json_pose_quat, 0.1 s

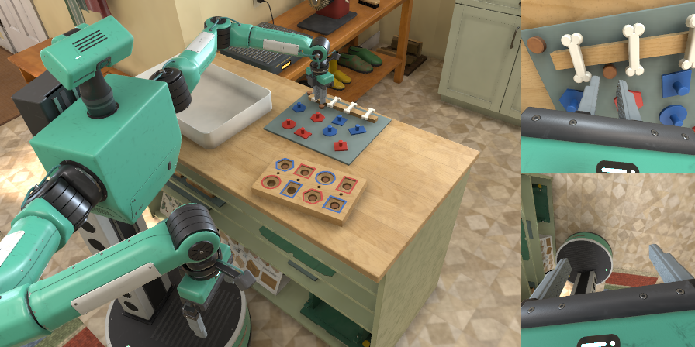R 523 -334 1133, 0 0 -100, 0 -100 0, 110. L 390 725 876, 0 0 -100, 82 -57 0, 25. Base. Camera 850 -691 1882, -35 65 -68, 92 39 -10
{"right": {"position": [0.523, -0.334, 1.133], "rotation": [0.001, 1.000, 0.000, -0.001], "gripper": 0.110}, "left": {"position": [0.390, 0.725, 0.876], "rotation": [0.000, -0.887, -0.461, 0.000], "gripper": 0.025}, "base": [0.000, 0.000, 0.000]}

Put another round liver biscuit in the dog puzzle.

{"left": {"position": [0.391, 0.726, 0.873], "rotation": [0.000, -0.885, -0.465, 0.000]}}
